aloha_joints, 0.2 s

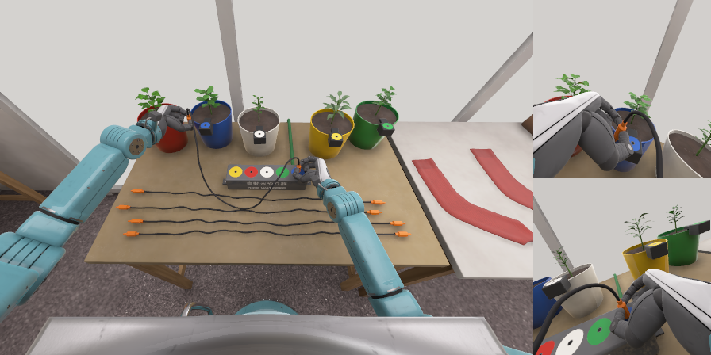R joints 8 6 -15 98 7 -29 69, 550 -96 76, 48 73 -48, 84 -54 3, 2, tips 18 34 105, 19 58 107, 6 45 62. L joints 37 36 -29 86 40 -30 71, 657 232 183, 45 -72 -52, -87 -48 -9, 2, tips 17 -35 106, 18 -58 108, 6 -45 63. Torso joints 326. Base. Head 0 54. Camera 134 0 592, 59 0 -81, 0 -100 0
[0.641, 0.636, -0.502, 1.506, 0.693, -0.525, 1.232, 0.02, 0.017, -0.035, 0.106, 0.018, -0.058, 0.108, 0.006, -0.045, 0.063, 0.139, 0.099, -0.266, 1.706, 0.121, -0.514, 1.211, 0.02, 0.018, 0.034, 0.105, 0.019, 0.058, 0.107, 0.006, 0.045, 0.062, 0.326, 0.000, 0.000, 0.000, 0.000, 0.941]

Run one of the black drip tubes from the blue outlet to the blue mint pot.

[0.539, 0.614, -0.385, 1.624, 0.493, -0.638, 1.375, 0.00, 0.019, -0.051, 0.097, 0.022, -0.041, 0.096, 0.006, -0.045, 0.063, 0.138, 0.100, -0.265, 1.697, 0.121, -0.511, 1.210, 0.00, 0.018, 0.049, 0.098, 0.022, 0.041, 0.096, 0.006, 0.045, 0.063, 0.326, 0.000, 0.000, 0.000, 0.000, 0.941]
